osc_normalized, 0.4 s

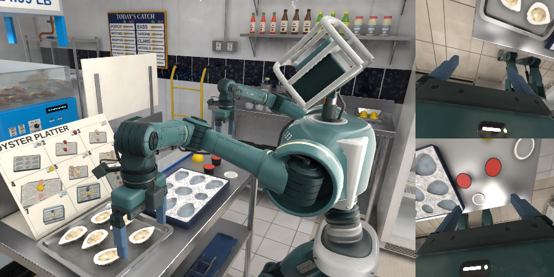R 436 -202 164, 0 0 -100, 0 -100 0, 110. L 307 482 183, 0 0 -100, 0 -100 0, 110. Base. Camera -37 861 576, 43 -83 -34, -88 -47 2

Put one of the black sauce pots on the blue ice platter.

[0.195, -0.134, -0.257, 0.000, 0.000, 0.000, -0.17, 0.000, 0.000, 0.000, 0.000, 0.000, 0.000, -1.00, 0.000, 0.000, 0.000]
